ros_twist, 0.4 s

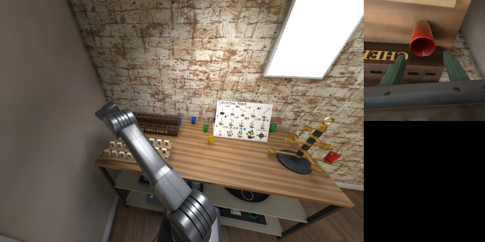R 616 590 879, 33 6 -94, -17 98 0, 63. Base. Head 9 36. Camera -81 16 1487, 80 12 -58, 15 -99 0

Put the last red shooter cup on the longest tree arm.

twist: {linear: {x: 0.003, y: -0.004, z: -0.079}, angular: {x: 0.00, y: 0.00, z: 0.00}}
gripper: {position: 0.058}
cmd_vel: {linear: {x: 0.000, y: 0.000}, angular: {z: 0.000}}
head: {pan: 0.00, tilt: 0.00}
